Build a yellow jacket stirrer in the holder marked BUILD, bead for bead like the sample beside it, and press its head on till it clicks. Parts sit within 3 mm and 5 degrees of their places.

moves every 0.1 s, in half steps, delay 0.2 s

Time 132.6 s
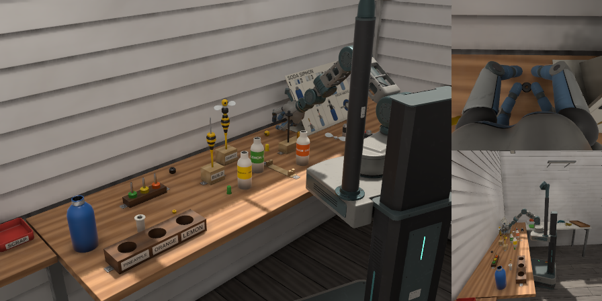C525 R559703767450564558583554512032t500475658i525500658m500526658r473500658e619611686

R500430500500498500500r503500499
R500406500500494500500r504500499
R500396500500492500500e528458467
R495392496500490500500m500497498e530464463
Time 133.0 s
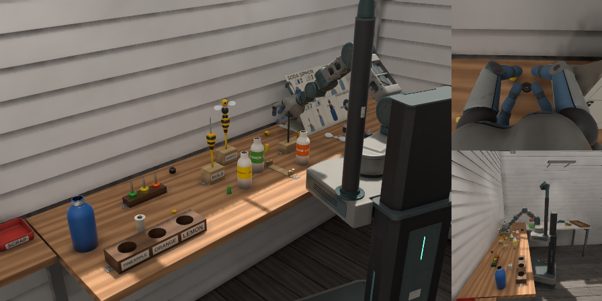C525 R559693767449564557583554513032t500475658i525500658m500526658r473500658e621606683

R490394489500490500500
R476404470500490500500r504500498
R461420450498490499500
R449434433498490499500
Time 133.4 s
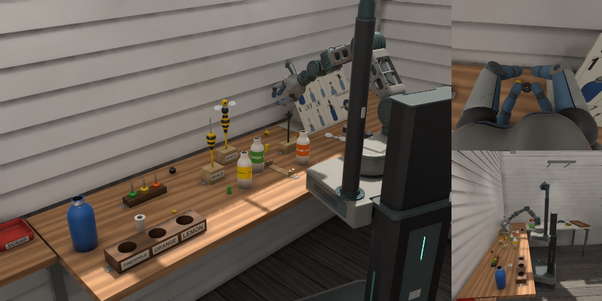C525 R558670765445564554582554519032t500475658i525500658m500526657r474500658e627598676

R444446424500490500500
R441458421500488500500m500496499
R439464417499488502500
R439470417500488500500
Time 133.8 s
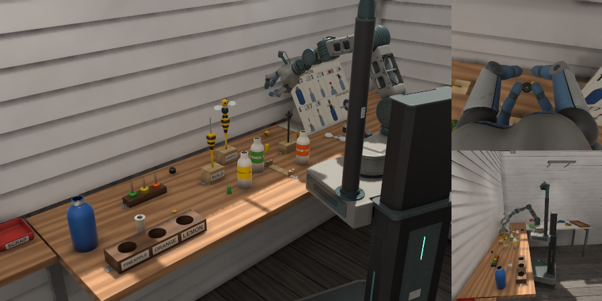C525 R547657750442564549581554525032t500475658i525500658m500526657r474500657e627590666

R439474417500488500500
R436478414500488500500
R436480414500488500500m500495499r504500499
R436484414498488499500
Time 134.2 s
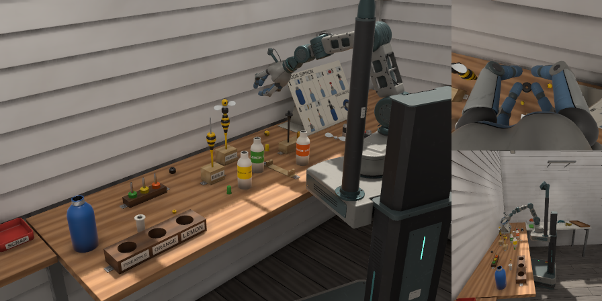C525 R533650732437564544578554532032t500475658i525500658m500526657r474500657e625586659

R436484414498488499500
R436486414500488500500e484502482
R437486412500490500500
R438486413500490500500
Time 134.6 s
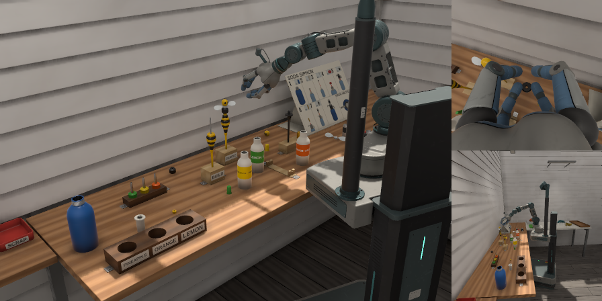C525 R519647713434565538575554539032t500475658i525500658m500526658r474500658e623584654

R436486414500488500500m500495498
R436486414500488500500
R436486414500490500500
R436488414500492500500
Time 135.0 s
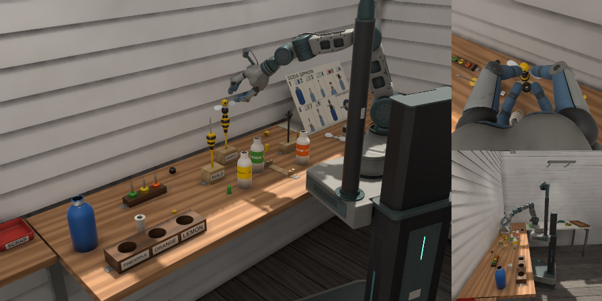C525 R506644694431565533571554545032t500475658i525500658m500526658r474500658e618584651

R436488414500492500500m500496498
R438488415500492500500
R440492418500492500500
R451504434500494500500r505500498
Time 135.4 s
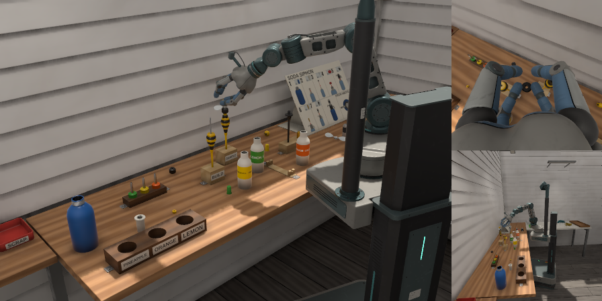C525 R492641676429565528568554549031t500475658i525500658m500525658r474500658e609585649

R462514448501496503500
R473518462
R481516474
R489508486
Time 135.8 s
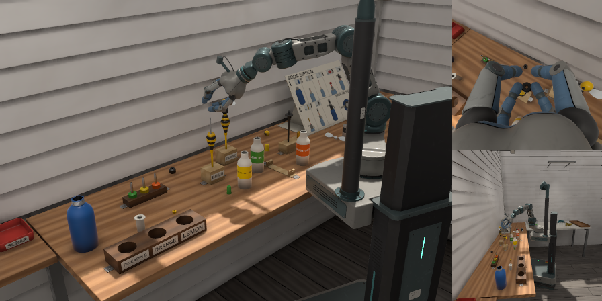C525 R482643662428564525566554552032t500475658i525500658m500525657r474500658e600586646

hold
hold
hold
hold
R500506500r506500499e500508496
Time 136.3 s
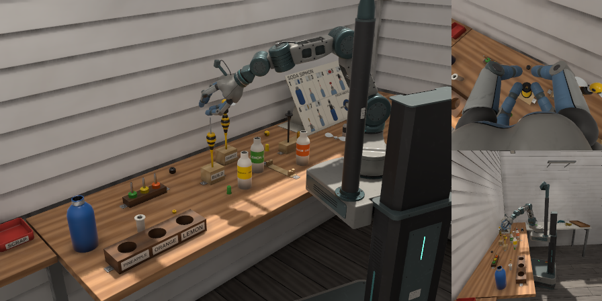C525 R480644659427564525566554552032t500475658i525500658m500526657r474500658e597587645

R500512500
R500512500
R498510499r505500498
R500510500
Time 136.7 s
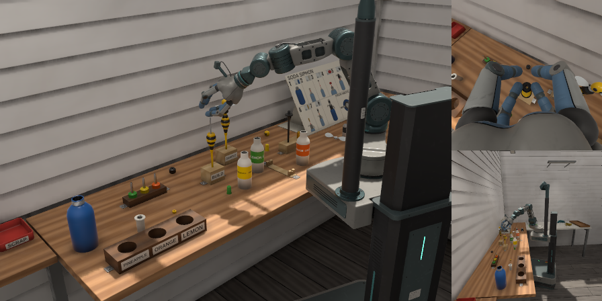C525 R480646659427564525566554552032t500475658i525500658m500526657r475500658e597588645

R502508501r505500497
R500510500
R500514500
R500522500
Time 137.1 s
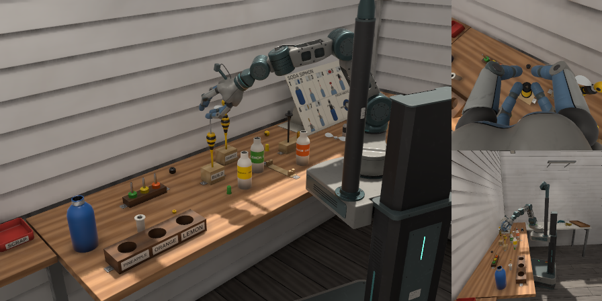C525 R480648660427564525566554552032t500475658i525500658m500526657r475500658e596589645

R502530501
R500542500
R500548500r504500498
R500542500m500495499
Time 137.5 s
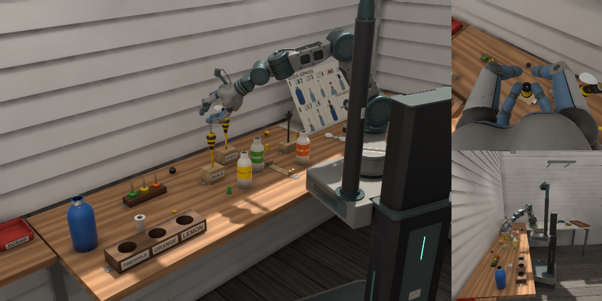C525 R480653660427564525566554552032t500475658i525500658m500526657r475500657e595590644

R500530500
R500520500
R502516501m500494498
R500508500r504500499
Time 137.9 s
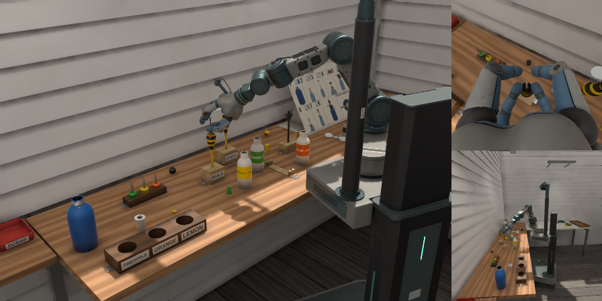C525 R480661660427564525566554552032t500475658i525500658m500526658r475500657e593591644

hold
hold
Rr504500499
hold
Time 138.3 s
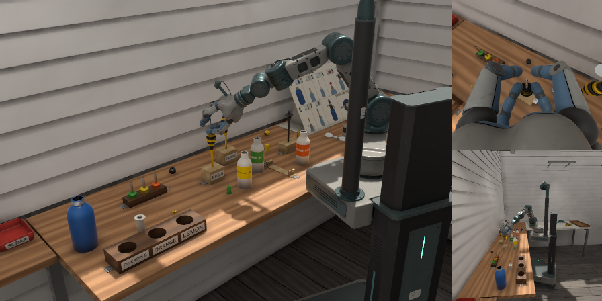C525 R480663660427564525566554552032t500475658i525500658m500526658r475500657e592592644

Rt500492500i508500500m500502498r496500499
R497496501t500491500i509500500m500505498r493500499
R495492502m500507498r492500499
Rm500507500r493500500
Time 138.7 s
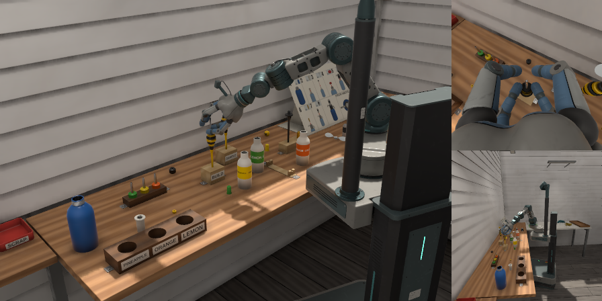C525 R480663660427564525566554552036t500471658i528500658m500526657r472500657e592592644

Rm500505501r496500501
Rr499500501
hold
R508494497
R531474490
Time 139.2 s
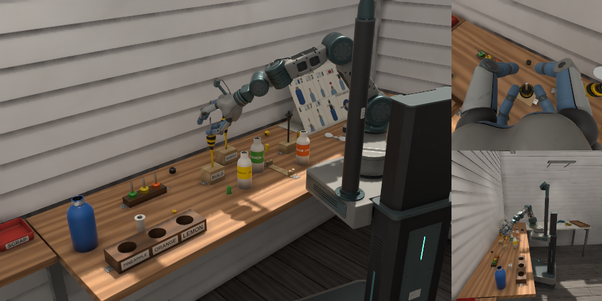C525 R479662660427564525566554552049t500466658i534500658m500534657r465500658e592592644

R543456478500496500500
R524456456501488498500
R489470438499480497500t500506500i495500500m500496501r505500500
R456492423498474499500
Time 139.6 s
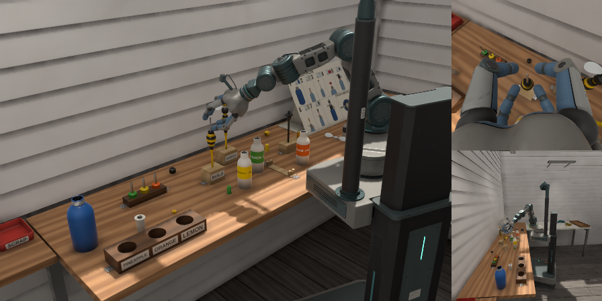C525 R485655656427564524565554553049t500466658i534500658m500534657r466500658e598589644

R443512417500472500500i495500500m500496500r506500500
R441534416500468500500t500502499i497500499m500497499r503500499
R442548419500466500500i498500500m500497500r502500500
R446558425499466502500m500498500
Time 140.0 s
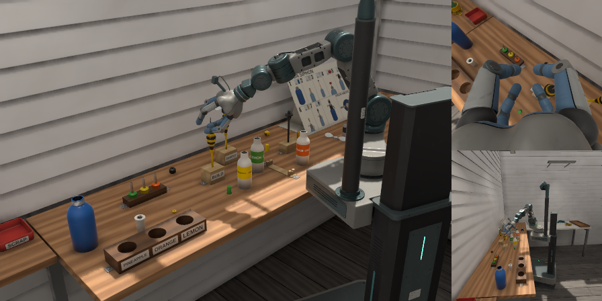C525 R476655639424565509554554565040t500472658i530500658m500530658r471500658e594589642

R449566429499466502500
R452572432499464502500t500500501e435548499
R453576435500464500500e430554499
R454576437500466500500e430556499
